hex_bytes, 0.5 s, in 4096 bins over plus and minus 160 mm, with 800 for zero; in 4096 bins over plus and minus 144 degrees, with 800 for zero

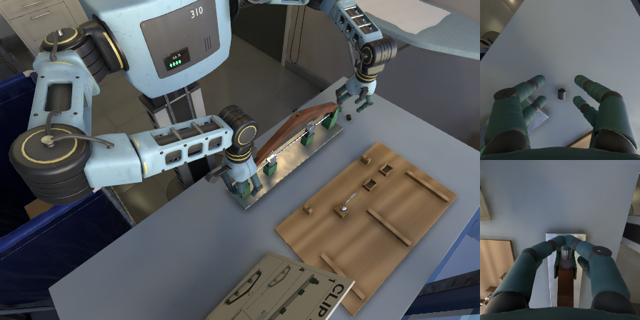R -25 604 322, -2 99 -11, -65 7 76, 0, tips 19 2 129, 19 13 132, -19 36 131, -19 -37 131. L 359 634 654, 1 99 13, 100 0 -7, 42, tips 19 29 132, 19 -29 131, -19 -30 131, -19 30 131. Base. Camera 682, -3 83 56, 100 4 0

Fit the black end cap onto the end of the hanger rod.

800800800800800800FFF8008008008008008008008008008008008007BC83E956802807806CDD8007758008008898018008827FE8007927FF800800800
